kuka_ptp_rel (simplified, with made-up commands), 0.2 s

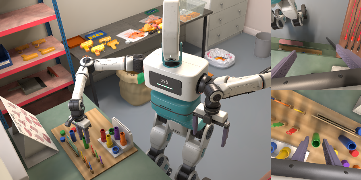R joints 98 53 -109 89 -85 78 35, 506 -325 81, 0 0 -100, -1 -100 0, 44. L joints 9 119 14 128 -53 89 -141, 289 333 285, 0 0 -100, 0 100 0, 128. Torso joints 316. Base. Camera 1161 690 1259, -60 -53 -60, -61 79 -9

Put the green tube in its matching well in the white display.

R: PTP_REL {A1 -0.21, A2 -0.38, A3 -0.09, A4 -0.34, A5 -0.06, A6 -0.02, A7 -0.15}
R: GRIP(22.6)
